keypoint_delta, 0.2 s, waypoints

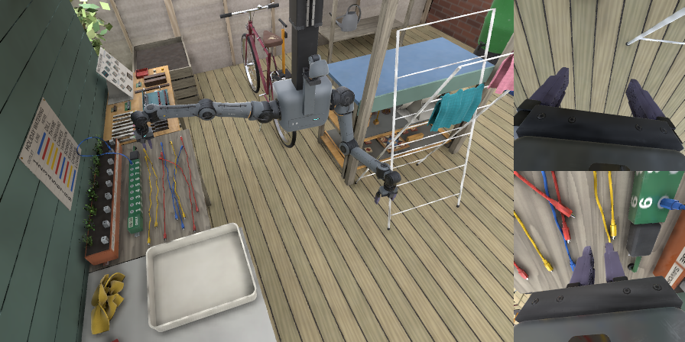R -732 1093 1247, -15 99 6, -89 -11 -43, 21. L 674 1534 1100, 0 100 0, 98 0 21, 94. Base. Camera 1976, -6 74 67, 100 9 0

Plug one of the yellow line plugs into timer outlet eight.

R499516483489499491497497496 L500500500 B500500500
